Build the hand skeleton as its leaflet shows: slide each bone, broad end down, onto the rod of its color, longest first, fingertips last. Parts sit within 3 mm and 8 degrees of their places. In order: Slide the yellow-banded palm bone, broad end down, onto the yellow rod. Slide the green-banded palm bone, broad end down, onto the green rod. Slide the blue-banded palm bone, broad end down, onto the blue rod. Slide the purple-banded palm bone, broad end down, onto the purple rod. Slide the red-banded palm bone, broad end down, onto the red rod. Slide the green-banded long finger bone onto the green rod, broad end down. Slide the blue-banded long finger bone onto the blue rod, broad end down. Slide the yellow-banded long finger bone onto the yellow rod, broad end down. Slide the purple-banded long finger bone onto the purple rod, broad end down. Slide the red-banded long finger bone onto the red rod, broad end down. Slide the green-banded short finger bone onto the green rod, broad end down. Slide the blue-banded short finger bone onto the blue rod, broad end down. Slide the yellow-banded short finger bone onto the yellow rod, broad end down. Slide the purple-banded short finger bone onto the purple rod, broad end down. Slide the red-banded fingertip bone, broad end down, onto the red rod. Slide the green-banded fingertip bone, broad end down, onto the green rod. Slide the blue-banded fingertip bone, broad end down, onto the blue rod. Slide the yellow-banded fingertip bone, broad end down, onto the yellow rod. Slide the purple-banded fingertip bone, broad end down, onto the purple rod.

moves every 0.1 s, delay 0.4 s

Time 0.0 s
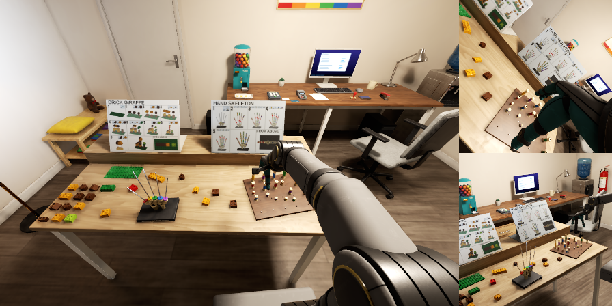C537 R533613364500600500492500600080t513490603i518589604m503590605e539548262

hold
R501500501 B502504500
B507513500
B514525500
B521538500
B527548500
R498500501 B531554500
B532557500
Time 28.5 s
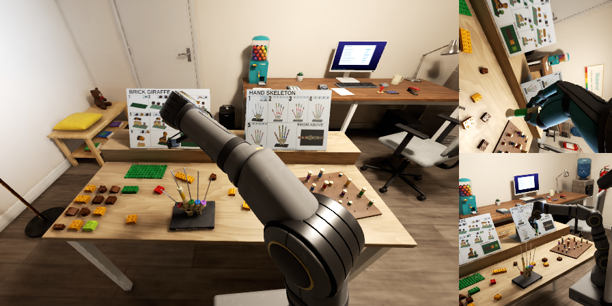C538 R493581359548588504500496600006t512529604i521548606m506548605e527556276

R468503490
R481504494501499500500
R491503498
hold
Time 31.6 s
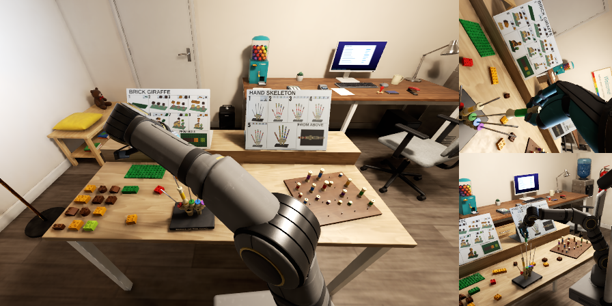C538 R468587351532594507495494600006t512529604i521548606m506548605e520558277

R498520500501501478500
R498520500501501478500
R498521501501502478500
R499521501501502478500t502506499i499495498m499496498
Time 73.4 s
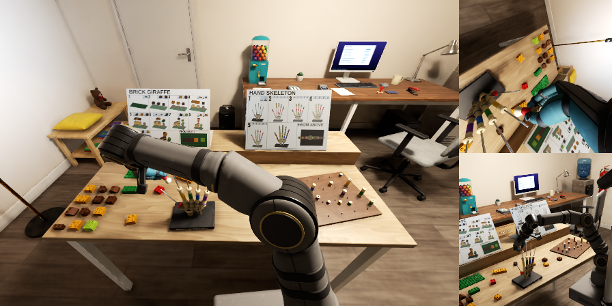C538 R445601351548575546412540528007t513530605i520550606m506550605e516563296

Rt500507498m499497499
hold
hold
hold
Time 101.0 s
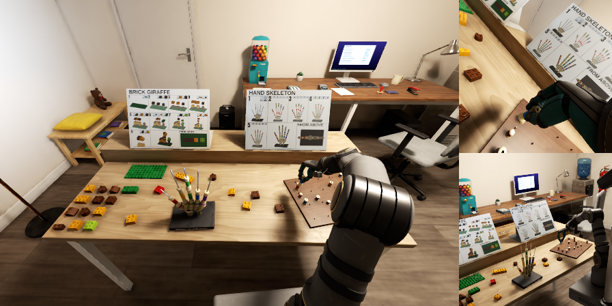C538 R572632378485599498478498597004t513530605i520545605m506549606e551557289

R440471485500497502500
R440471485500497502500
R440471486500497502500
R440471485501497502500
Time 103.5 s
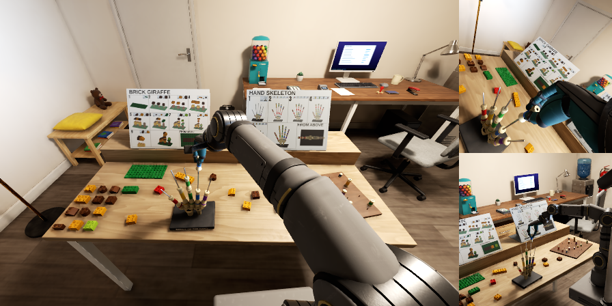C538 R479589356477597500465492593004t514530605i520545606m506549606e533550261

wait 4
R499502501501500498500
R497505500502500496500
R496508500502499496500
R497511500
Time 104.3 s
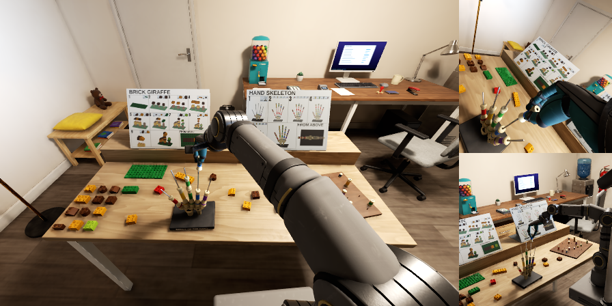C538 R479589356477597500465492593004t514530605i520545606m506549606e533550261

R498517500500500499500
R498525501
R496534501
R495541501
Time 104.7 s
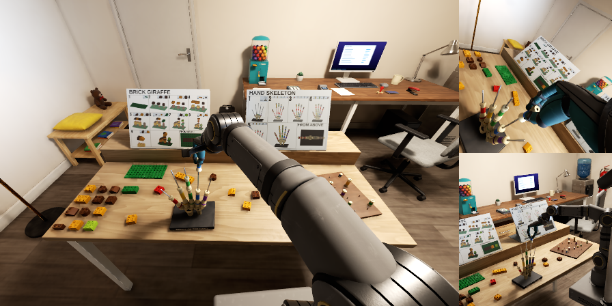C538 R478590356481598502465491593004t514530605i520545606m506549606e533550262

R495543501t499505498m499495497
R496540501
R497530501
R499519500
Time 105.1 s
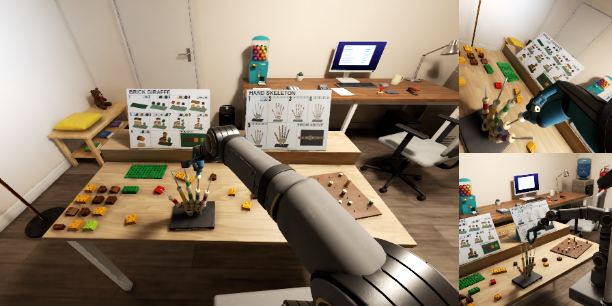C538 R477599356481598502465492593004t514530605i520545606m506549606e533550262

R500509500
hold
hold
hold
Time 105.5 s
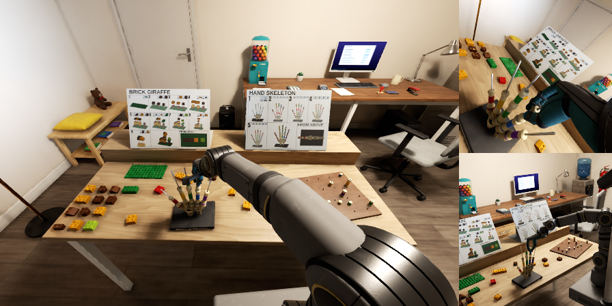C538 R475612356481598502465492593004t514530604i520544605m505548605e533550266

Rt499503499i499500500m500498499
Rt500499500i500499500m500499500
Ri500501500m500501500
Rt500498500i500502500m500502500
Rt500498500i500503500m500503500
Rt500497500i500504500m500503500
Rt500494500i500510500m500506500
Rt499496500m500504500
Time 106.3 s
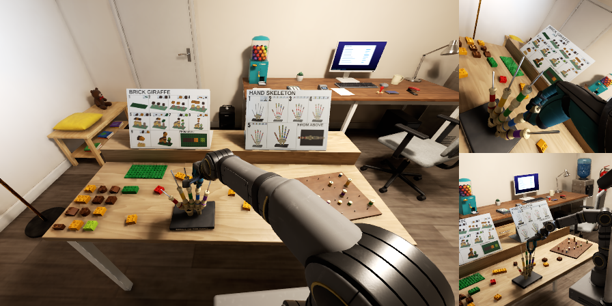C538 R475614356481598502465492593007t514528604i520545606m505550605e533550266

hold
hold
R501496501t499497500i500503500m500503500
R502488501
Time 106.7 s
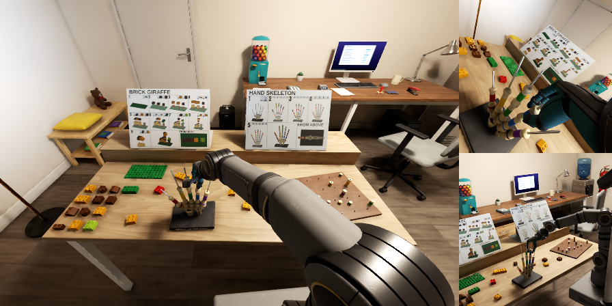C538 R475614356481598502465492593016t514524604i520552606m505554605e533550266

R509475502500501500500t500498500
R519463503500503500500
R534460506499505500500
R548467510499507500500
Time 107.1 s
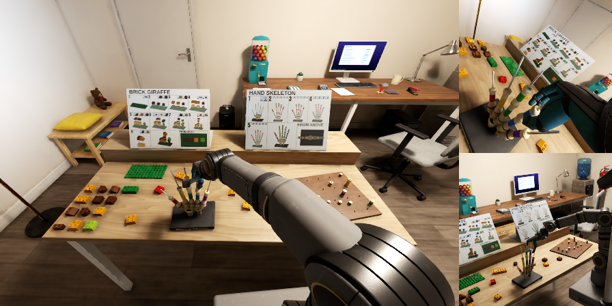C538 R475613356481598502465492593022t513522604i520557606m505557605e533550266

R559479513499508500500
R565491514499508500500
R567499515499509499500
R568505515499509499500
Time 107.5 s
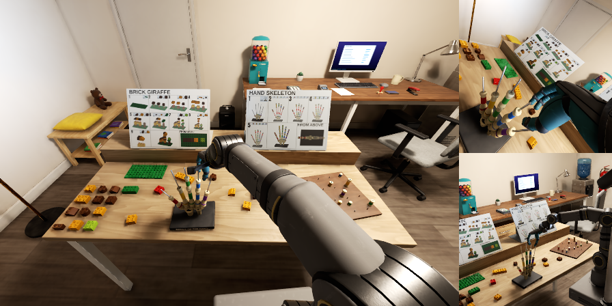C538 R484601358481598502469492595025t513521604i520558606m505558605e534550261

R567508515499509499500
R567510515499509499500
R566512514498510499500
R566514514499510499500
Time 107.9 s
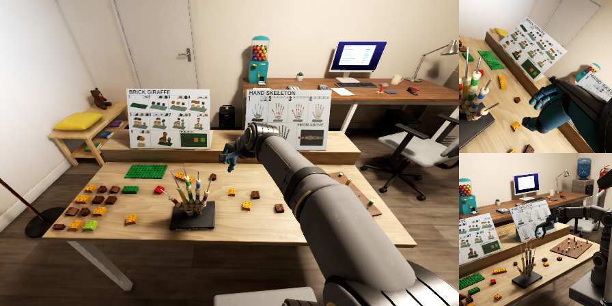C538 R504598362482598503478493597025t513521604i520558606m505558605e534550258

R566516514499511500500
R565518515499511500500
R565519515499511499500
R564520514499510499500
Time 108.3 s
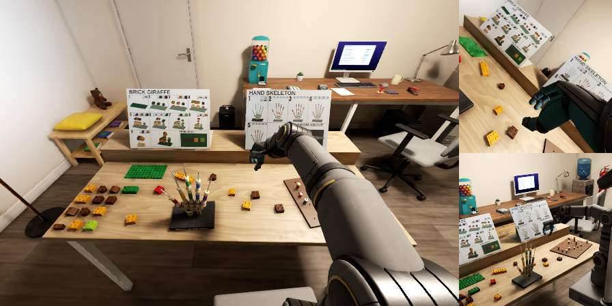C538 R526602366483598504489494599025t513521604i520558606m505558605e536550261

R564521514499510499500
R563522514499511499500
R563523514499511499500
R564523514499511499500
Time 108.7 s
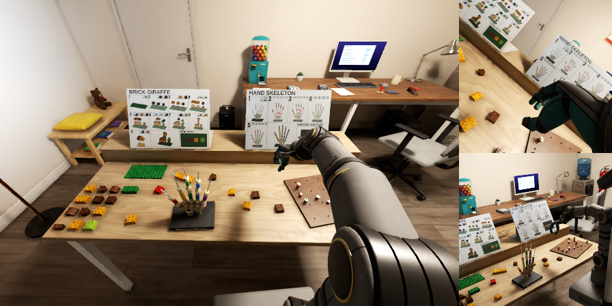C538 R549608371483598505501496600025t513521604i520558606m505558605e538550267

R564522514499510499500e524511530
R563522514499510500500e526514530
R563522513499511500500
R563522513500511500500
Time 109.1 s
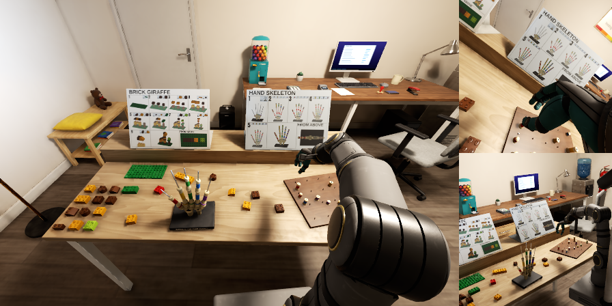C538 R573617376484599505515497599025t513521604i520558606m505558605e545552279

R563522514500510499500
R563522514500509499500
R563523514499509499500
R563523514499509499500
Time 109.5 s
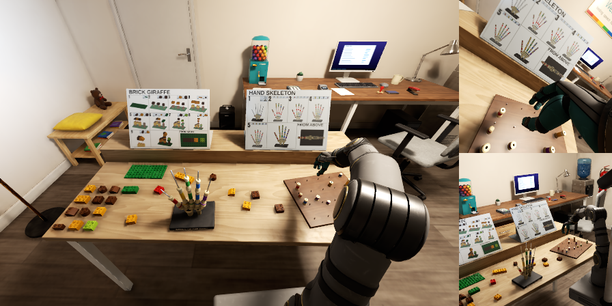C538 R595624380485599505527499596025t513521604i520558606m505558605e554558290

R562523514500509499500
R561524514500508499500
R555523513500507499500
R547523512500506499500
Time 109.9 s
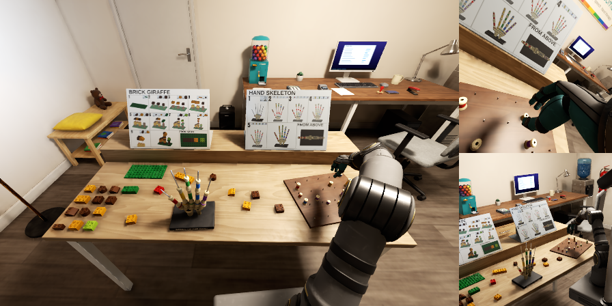C538 R617632384486599506537500593025t513521604i520558606m505558605e565568300

R534520509500505499500
R520516507
R510511504
R504505503501501500500
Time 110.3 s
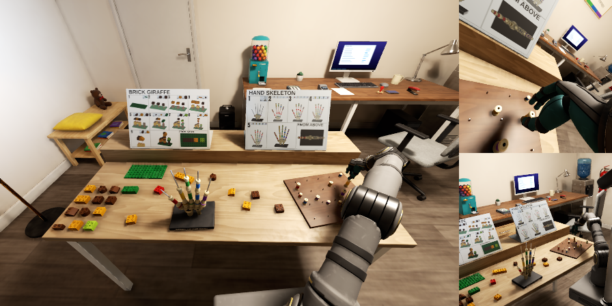C538 R636640388487599506545501589025t513521604i520558606m505558605e576586307

hold
R500499501
hold
hold
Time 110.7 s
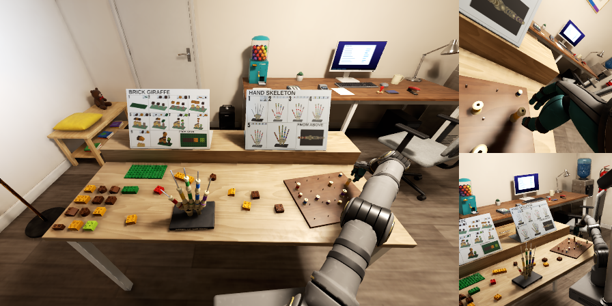C538 R642645390487599506547500588025t513521604i520558606m505558605e580596309

hold
hold
hold
hold
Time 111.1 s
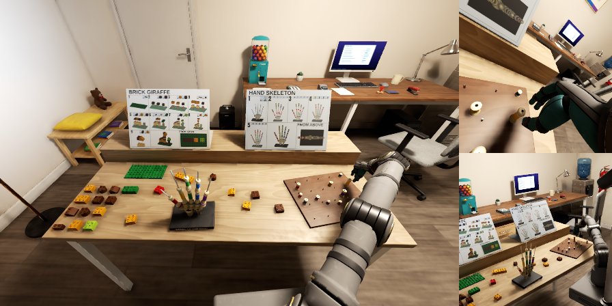C538 R642645390487599507548500588025t513521604i520558606m505558605e581596309

hold
R499499500
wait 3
R497507501
R494515502
R492521503
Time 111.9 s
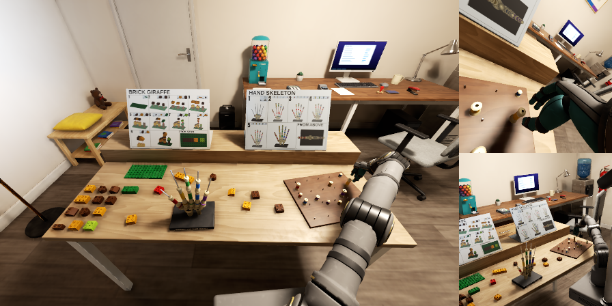C538 R642645390487599507548500588025t513521604i520558606m505558605e580596309

R492519503
R495513501
hold
R499502500
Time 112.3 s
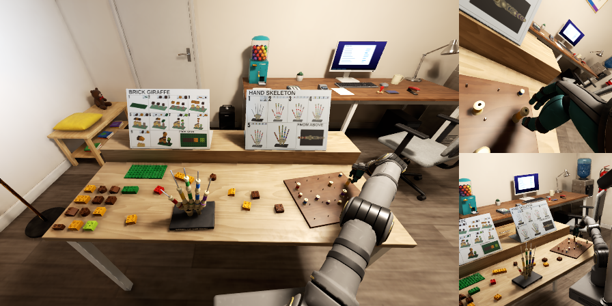C538 R641648390487599507548500588025t513521604i520558606m505558605e580595309

R500500500t500503500i500496500m500498500
Rt500505500i500494500m500495500
Rt500505500i500494500
Rt500505500i500494500m501495500
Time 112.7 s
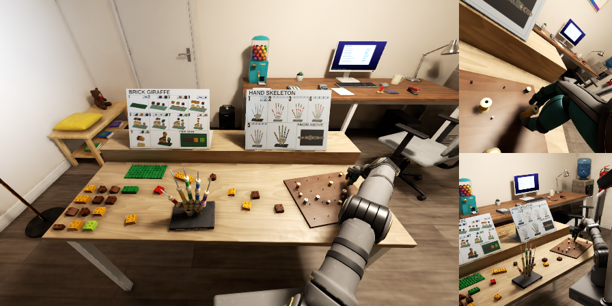C538 R639652391487599507548500588025t513521604i520558606m505558605e579594309

Rt500504500i500494500m501495500
Rt500504500i500494500m500495500
Rt500504500i500493500m500495500
Rt500504500i500493499m500495500
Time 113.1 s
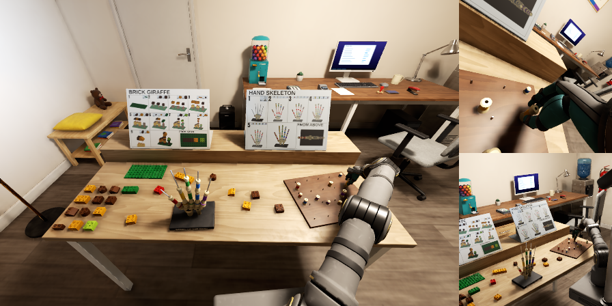C538 R639652391487599507548500588016t513525604i520553606m505554605e579594310

Rt500502499i499498499m500499499
Rt500506498i499498499m500498499
Ri499500499
Rt500507498i499497499m500497499
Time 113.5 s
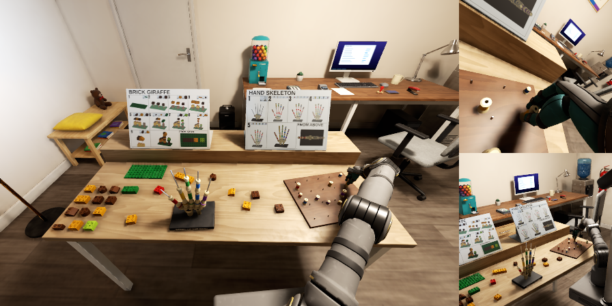C538 R639652391487599507548500588007t513528605i521546606m506549606e579594309

Rt500505499
hold
hold
R500493500
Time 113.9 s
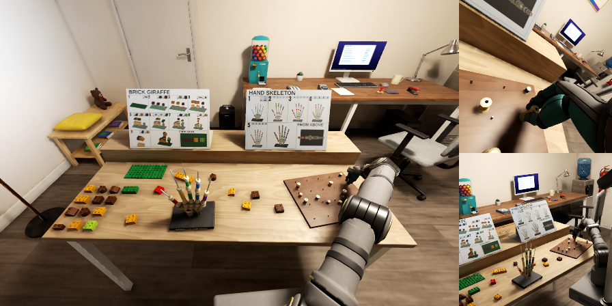C538 R639652391487599507548500588005t513529604i520546606m506549606e579594309

R498485500
R488474498500500499500
R475467495500499499500
R458464492
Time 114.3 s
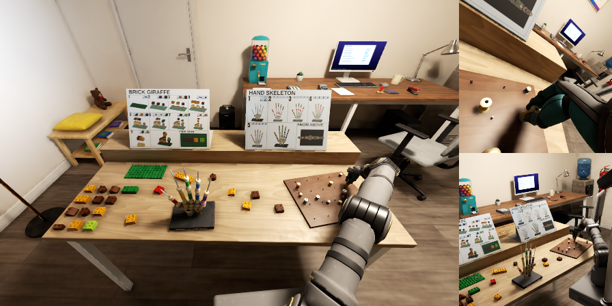C538 R639652391487599507548500588005t513529605i520545606m506549606e579594309

R446464489500498499500
R438466488500498499500t501506498i500498499m499496498
R435468487499497498500t501507498
R434470487499497499500
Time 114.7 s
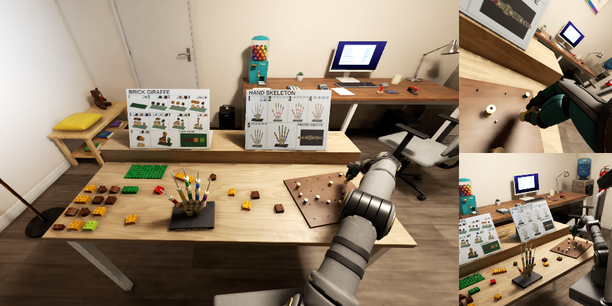C538 R634644390488599507547499588005t513529605i520545606m506549606e576588308

R434471487499497499500
R434471487500497499500
R434471486500497499500
R434471487500497499500
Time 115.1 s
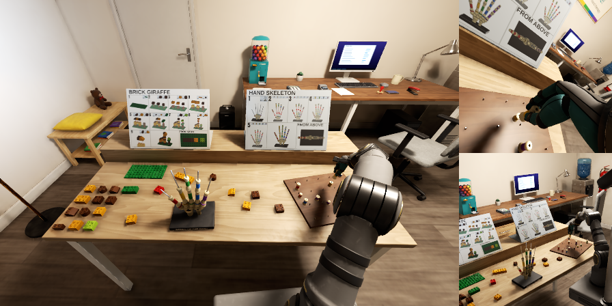C538 R611631386490599507545498589005t513529604i520545605m505549605e559565299

R435471487499497499500
R435470487499497498500
R435470487499497498500
R434471487500497498500
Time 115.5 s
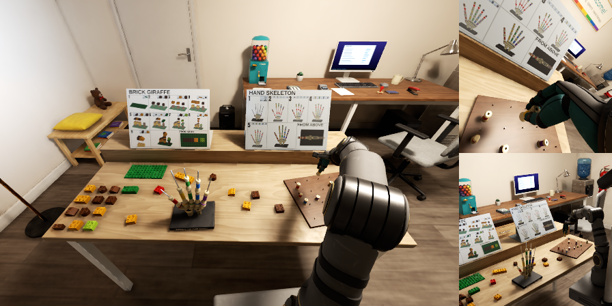C538 R591622382492599507542497591005t513530604i520545605m505549605e549557291

R434471487500497499500
R435471487500497499500
R435471487499497499500
R435471488499497498500
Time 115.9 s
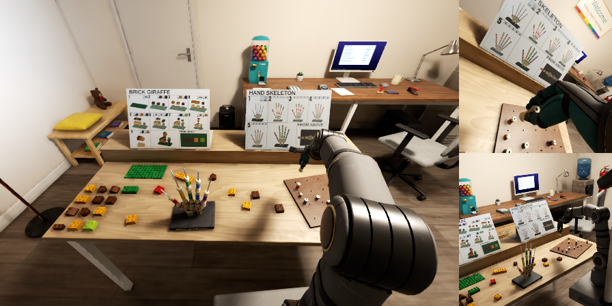C538 R569612377494600507539496592005t513530604i521545605m505549605e541552278

R435471488500497498500
R435472488500497498500
R434473487500497499500
R434474487500497499500
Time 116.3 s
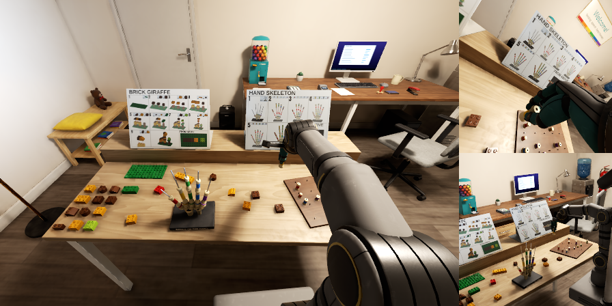C538 R547603373495600507536495593005t513530604i521545605m505549605e539550267

R433475487500497499500
R433478486500497498500
R432480486499497498500
R432483486500497498500
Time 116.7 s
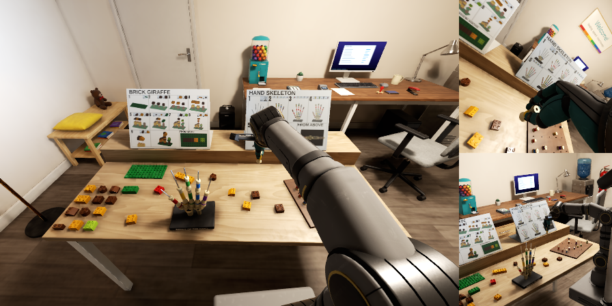C538 R521592369498600507532494595005t513530604i521545605m505549605e537550264

R431485487
R431489487500497499500
R431492487
R431497486500497499500
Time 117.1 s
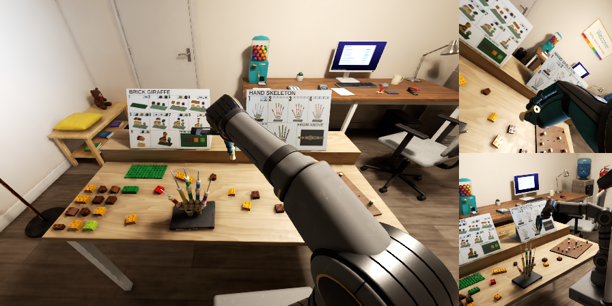C538 R501585365500600507529494595005t513530604i521545605m505549605e535550267

R432501486500498499500
R440507488500498499500
R452513491
R470516494500499500500
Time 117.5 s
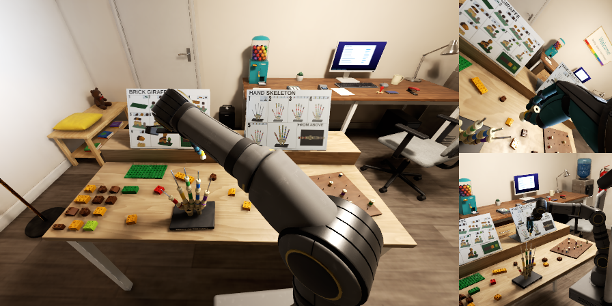C538 R477581360502600507526493596005t513530604i521545605m505549605e529552276

R485515497
R496509499
R500504500500499500500
hold
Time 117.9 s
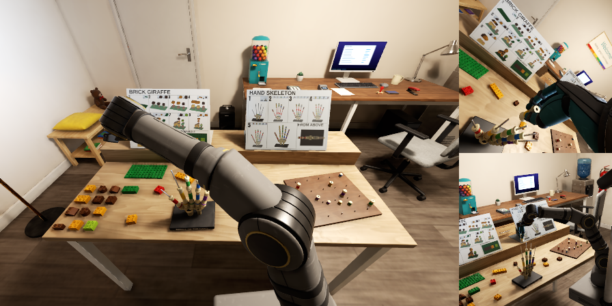C538 R453584354503600507523493597005t513530604i521545605m505549605e514557285

hold
Rt499506498m500496498
hold
hold
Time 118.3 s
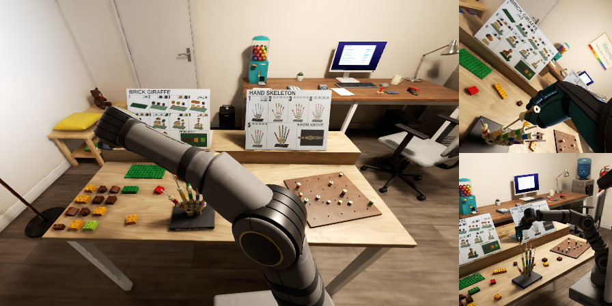C538 R454587356503600507524493597005t513530604i521545605m505549605e515558287

hold
hold
R502500501
hold
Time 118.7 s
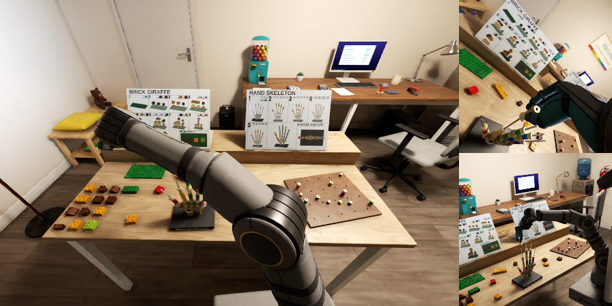C538 R454587356503600507523493597005t513530604i520545605m505549605e515558287

hold
R501499501
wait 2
R500502500498500499500
R499505500496501499500
R499508500
R500510501498500499500
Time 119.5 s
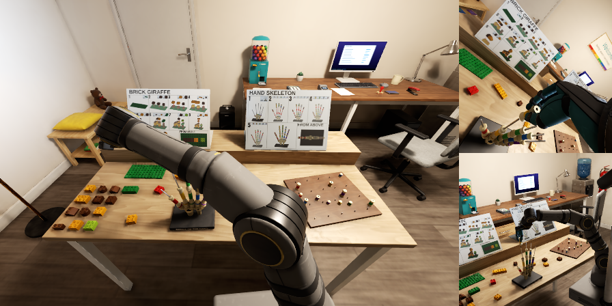C538 R455587356503600507523493597005t513530604i520545605m505549605e516558287

R502515501
R504522501
R505531501
R506538501
